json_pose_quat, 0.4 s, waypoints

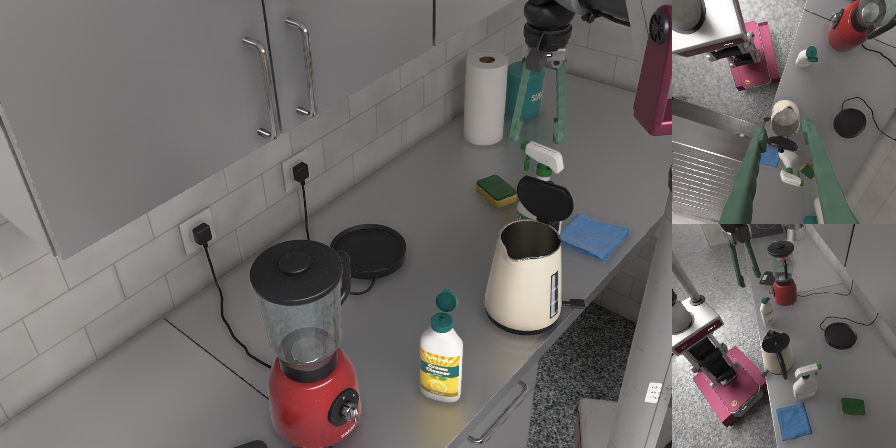R 440 277 487, 0 0 -100, 1 100 0, 52. Camera -631 341 1123, 76 21 -61, 20 -98 -8
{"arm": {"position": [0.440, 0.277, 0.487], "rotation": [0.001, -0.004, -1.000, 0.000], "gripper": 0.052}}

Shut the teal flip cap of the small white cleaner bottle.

{"arm": {"position": [0.425, 0.305, 0.417], "rotation": [-0.001, -0.025, -1.000, -0.001], "gripper": 0.000}}
